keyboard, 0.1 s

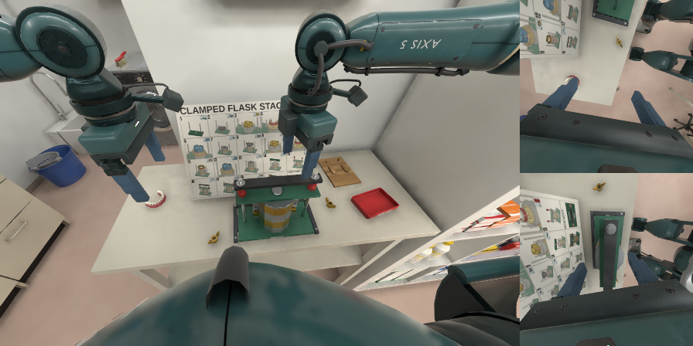R 80 257 292, 0 100 1, 36 0 -93, 75. L -212 249 241, -1 100 0, 11 0 -99, 97. Base. Head -7 46. Camera 501, 0 72 70, 100 0 0

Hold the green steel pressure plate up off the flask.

R> a9 f16 s3 e4
